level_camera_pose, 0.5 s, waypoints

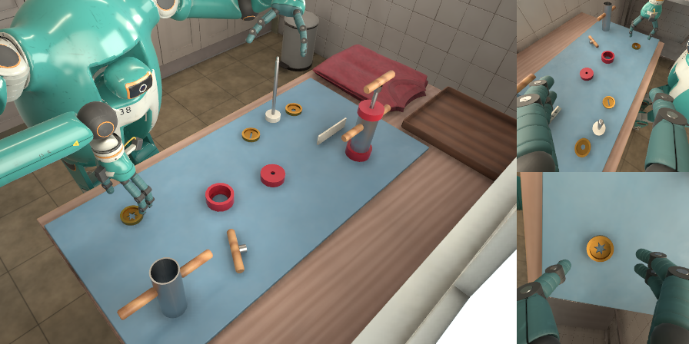R -280 732 586, 3 100 1, 88 -2 -47, 89, tips 0 -54 145, 12 53 146, -12 53 147. L 69 535 959, -26 59 -76, -95 -1 31, 126, tips 0 75 145, 12 -74 147, -12 -74 147. Base. Camera 1683, 3 73 68, 100 -4 0
R430683396503600501588498453089t500500500i500500500m500500500 L517634490474559424405499531126t500500500i500500500m500500500 B500500500

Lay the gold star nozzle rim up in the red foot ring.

R429685396500600500590500456085t500505500i500496500m500496500
